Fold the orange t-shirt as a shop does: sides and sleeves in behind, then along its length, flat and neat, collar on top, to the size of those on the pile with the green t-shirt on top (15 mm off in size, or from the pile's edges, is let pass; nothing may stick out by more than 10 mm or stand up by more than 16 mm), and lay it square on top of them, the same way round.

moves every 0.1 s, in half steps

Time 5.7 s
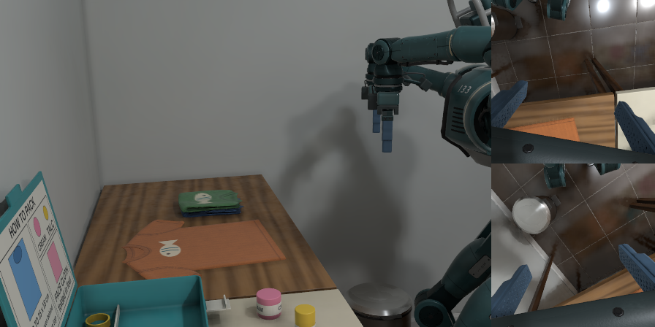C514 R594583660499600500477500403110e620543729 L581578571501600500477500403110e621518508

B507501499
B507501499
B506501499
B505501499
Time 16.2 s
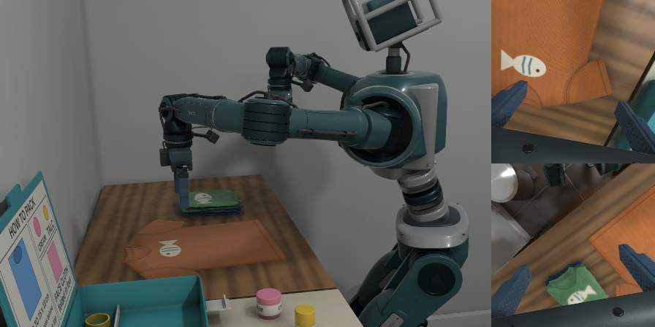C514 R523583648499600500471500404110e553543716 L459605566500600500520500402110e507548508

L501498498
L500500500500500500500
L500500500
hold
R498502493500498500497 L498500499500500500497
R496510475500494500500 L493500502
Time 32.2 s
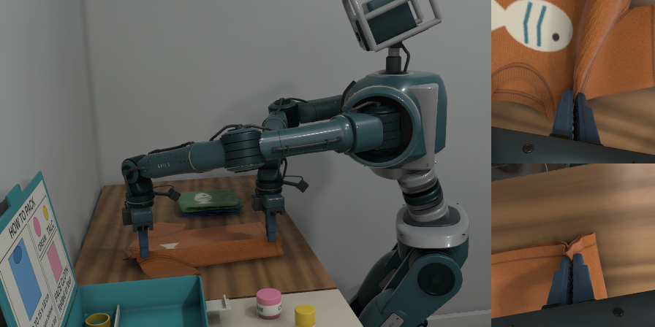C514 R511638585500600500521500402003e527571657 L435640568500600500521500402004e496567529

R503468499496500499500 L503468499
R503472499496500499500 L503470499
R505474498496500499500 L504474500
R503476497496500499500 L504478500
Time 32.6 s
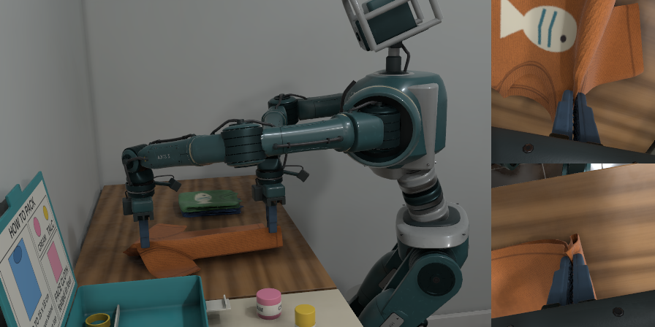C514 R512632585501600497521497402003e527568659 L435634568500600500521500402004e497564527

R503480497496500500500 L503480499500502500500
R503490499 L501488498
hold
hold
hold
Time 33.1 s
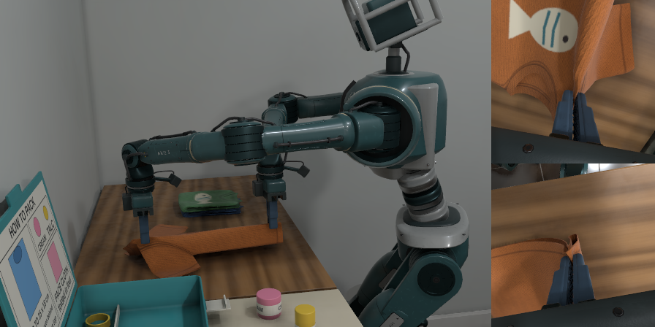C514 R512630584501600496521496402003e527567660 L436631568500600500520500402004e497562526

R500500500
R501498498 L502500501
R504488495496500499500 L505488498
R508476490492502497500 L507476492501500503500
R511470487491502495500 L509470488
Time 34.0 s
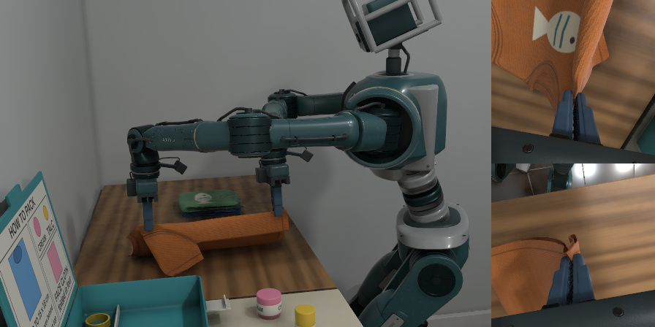C514 R516620580505599486519485403003e526565662 L439621564498600500519500402004e500557520

R513466481489500496500 L514466486501500503500
R513464481489500496500 L514464486
R514462480489502496500 L513462483499500502500
R514460480489502496500 L513460483
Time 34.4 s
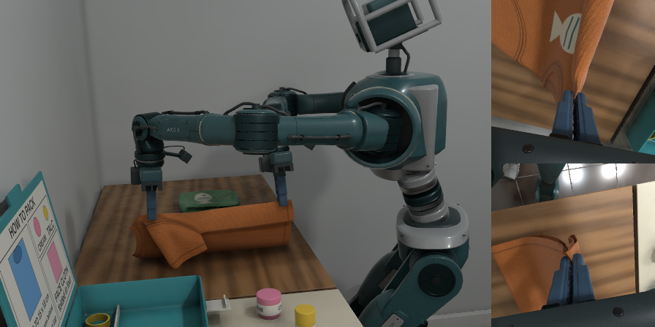C514 R519612576508597478517477404003e526564662 L442613561496600500519501402004e503554514

R515460478487502495500 L516460480499502502500
R517458477485502494500 L517458478499502502500
R517458477484502496500 L517456478497502501500
R516456474484502496500 L517456477497500501500e517480478
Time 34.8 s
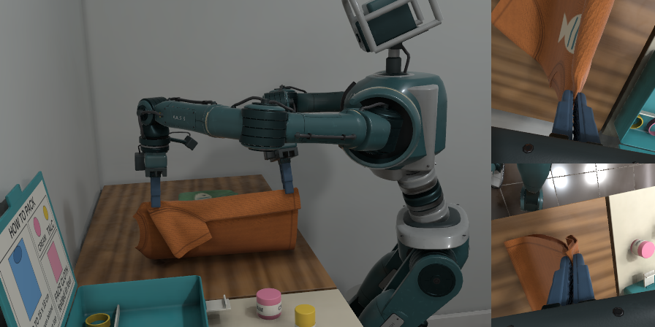C514 R523603571510594467515466407003e526563662 L446604556494600499518500402004e506551509

R517456472483502494500 L517456477497500501500e519480477
R519456471483502494500 L518456475497502501500e518484479
R519456471482502496500 L516456474496502500500e518488481
R517454470482502496500 L517456472e518488481
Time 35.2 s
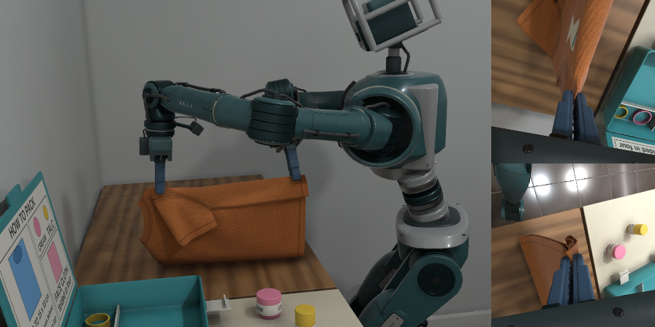C514 R527593564513589456512454412003e526562662 L449594551493600497518498402004e510548505

R517454470482502496500 L519456473496500500500
R517456470484502496500 L518458475496502500500
R519458471484502496500 L517458477
R519460473487504495500 L517460477497502501500
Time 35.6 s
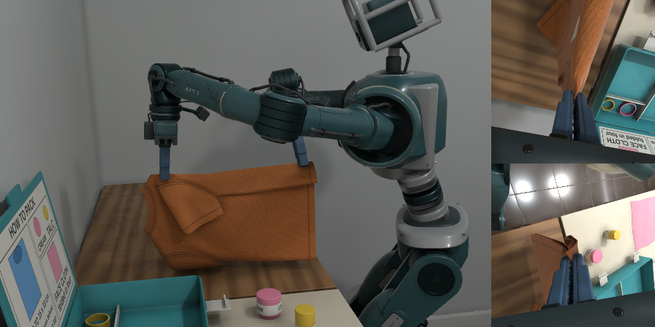C514 R531583558515582445509444418003e526561660 L453585545492600495517496402004e514545501

R518460475489504496500 L517460477
R516462474488502498500 L517462478497500501500
R517464477488502498500 L517464478497500501500
R517466478491502497500 L516466480496502500500
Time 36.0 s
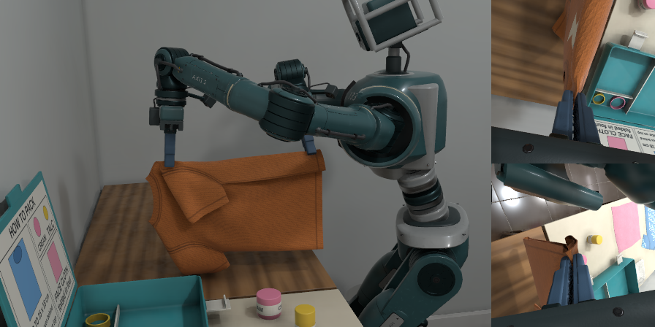C514 R534575553516578439506437422003e526559657 L457577540491599493516495402004e517544498

R515466478491502497500 L516468480
R515468478491502497500 L515468482
R514470480492502497500e502482490 L514470484498502499500
R514472480492502497500e503468492 L514472486
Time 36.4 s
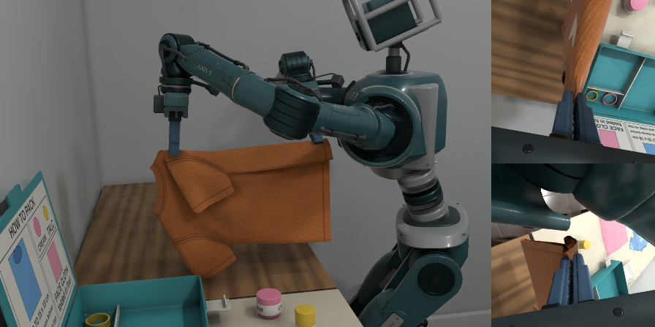C514 R537568548517573434504433426003e527557655 L460570537491599492515493401004e519543497

R515474482492500497500e503474492 L514474484
R513474481492500497500e503482492 L514474484497500501500
R513474483494502498500e503478491 L512476485497502501500
R508484490e503484499 L507486492
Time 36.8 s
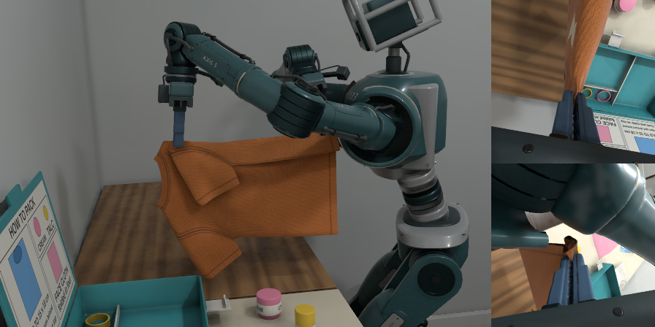C514 R540563545517570431502430429003e527551653 L463565533491599490514492401004e521542495

hold
R500500500498500499500
hold
L500498500
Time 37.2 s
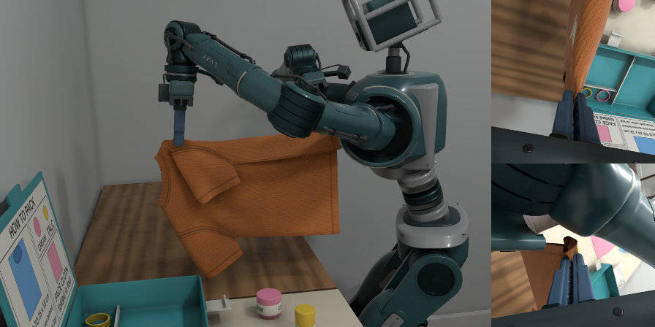C514 R541563544517570430502429429003e528551653 L463564534491599490514492401004e521542495

hold
hold
hold
hold
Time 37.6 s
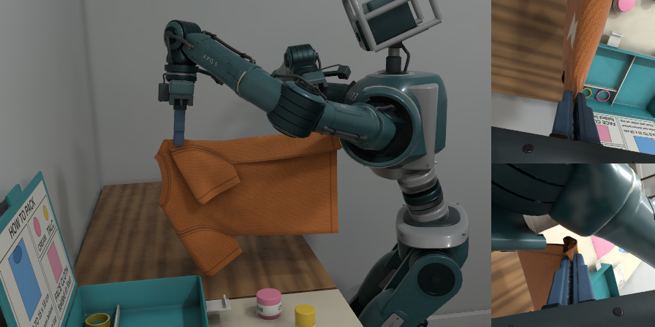C514 R541563544517570431502429429003e528551653 L463564533491599490514492401004e521542495

hold
hold
hold
hold
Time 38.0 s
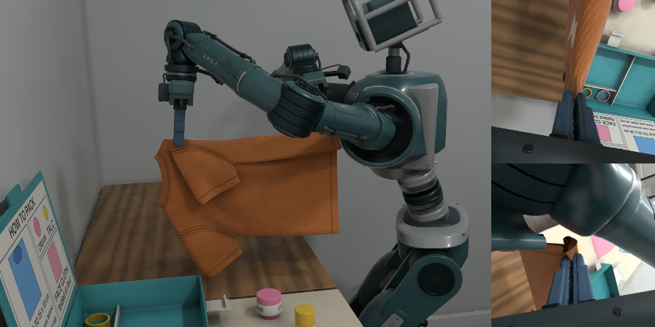C514 R540563544517570431502429429003e528551653 L463564533491599490514492401004e521541495

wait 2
R500504511503500497500 L501504509
R501508520505498493500 L501508520498500499500
R501510526505498491500 L501510526e495490509
R501510526505500491500 L501510526498500499500
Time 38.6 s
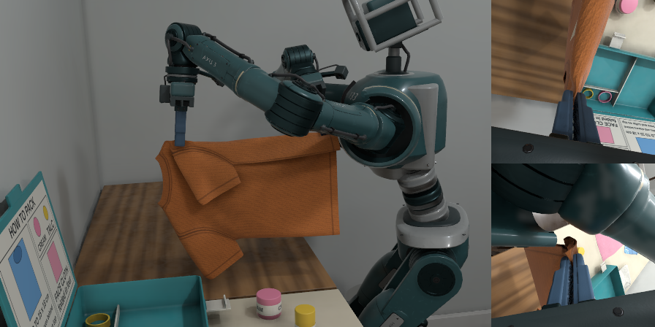C514 R541564548520571433500431427003e527552655 L463566537491599489514491401004e520541496

R501510526507500492500 L501510526
R501512526507498492500 L500512528498500499500
R501512526507498494500 L498512527
R500514528507500494500 L500514528497500501500
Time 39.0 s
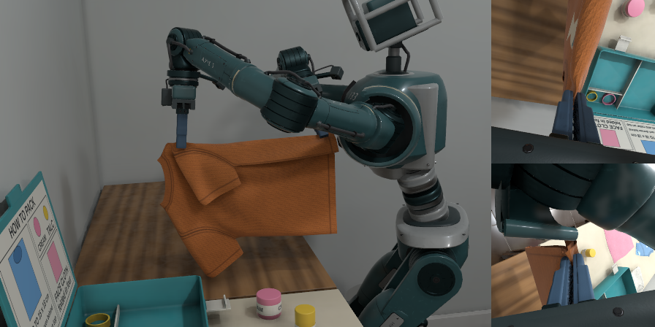C514 R541567554525573436497435424003e527554659 L463568543492599488515490402004e518540499

R500516528506500496500 L500516528
R500518530507498498500 L500518530498500499500
R499520532506498500500 L499518532496500499500
R499522532506498500500 L499520532
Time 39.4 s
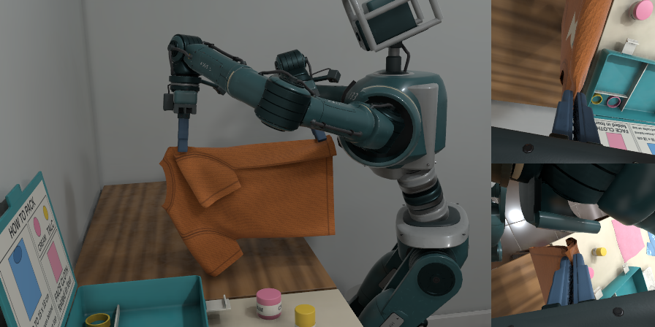C514 R541570560526576440496439421003e527555663 L463572549492599486515488402004e515540502

R499524532506498500500 L497524531498500499500
R497526531506498500500 L497526531498500499500
R497526531506500500500 L497526531496500500500
R499526532506500502500 L496526533
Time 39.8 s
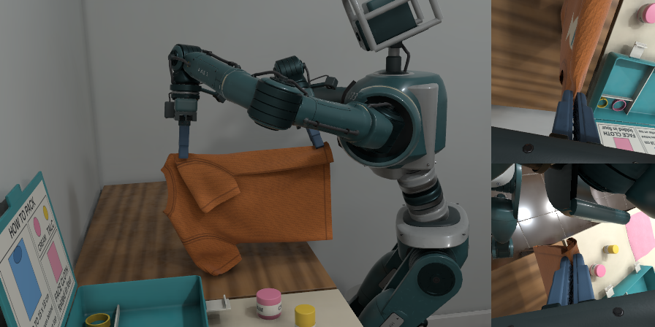C514 R540576567527578444497442418003e527558669 L463577556492598484515485402004e511540506

R499528532506498502500 L496528533498500499500
R496528533506498500500 L497528531498500499500
R496528533506498500500 L497526531e487494523
R499528532506498500500 L497526531496500500500e487496525
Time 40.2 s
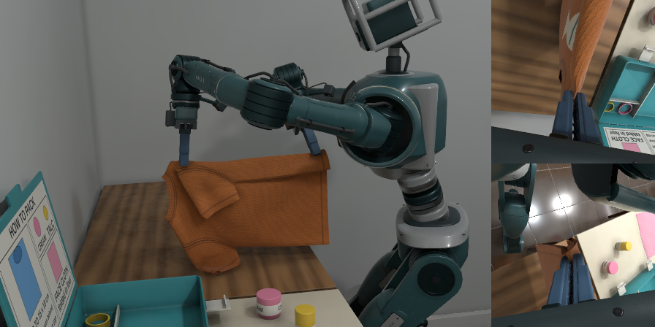C514 R539582574526581447499446416003e528560675 L462583563492598482515484402004e508540511

R500526530 L497524531
R496524528504500500500 L496526528498500499500
R497524526506500500500 L496524528498500499500
R499524525506498500500 L497524526
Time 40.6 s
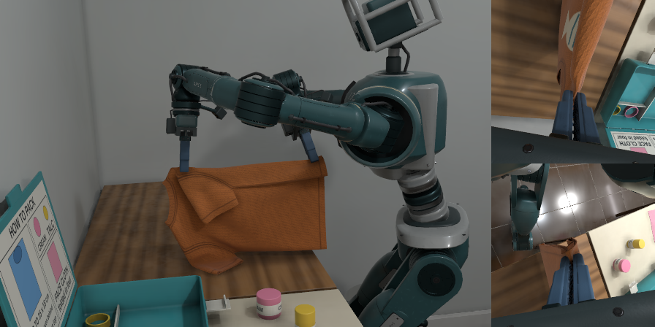C514 R539588580526583450499449414003e529563679 L461589569493598480515481403004e505541516

R499524525 L497522525497500501500
R497522525504500501500 L498522523
R496520522504500501500 L498522523498500499500
R497520520504498500500 L497520520498500499500
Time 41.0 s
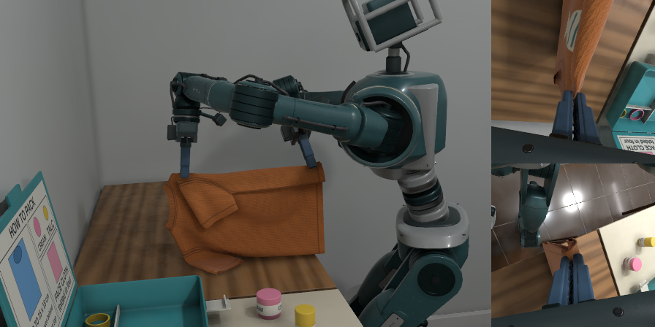C514 R538592585526584453500451413003e530565684 L461594574493597479515480403004e502542521

R497520520504498500500 L497520520
R499518519504500500500 L497518518498500499500
R499518519 L497516518
R498516516504500501500 L498516516
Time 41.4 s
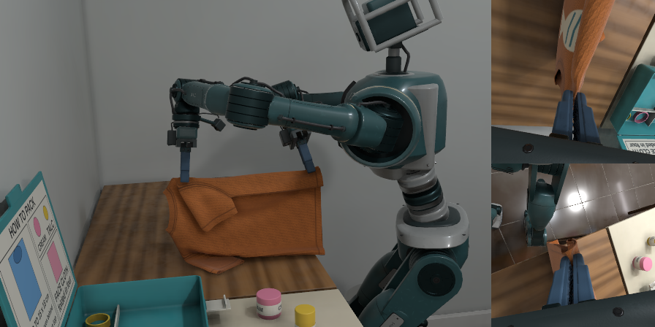C514 R538597589526585455501453412003e531567687 L460598578493597477515479404004e500544525

R498510510 L498512510
hold
hold
L500498500
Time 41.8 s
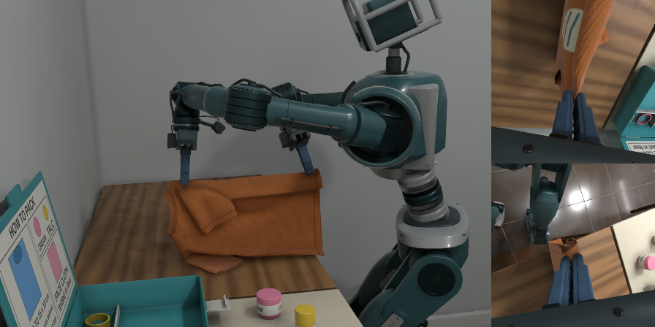C514 R538598591526586456501454411003e532567688 L460599580493597478515479403004e499544526

L500498500497500501500
hold
L500500500
hold
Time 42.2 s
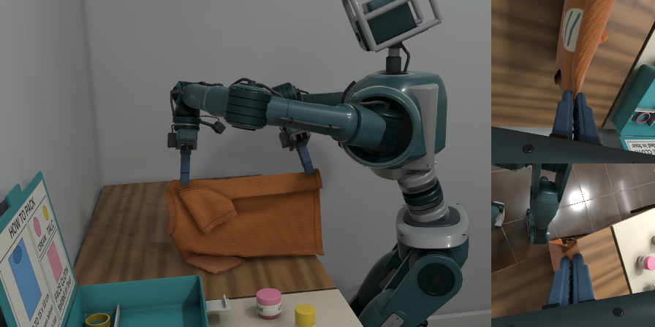C514 R538598591526586456501454411003e531567688 L460599580493597477515478404004e499544526

hold
hold
hold
hold
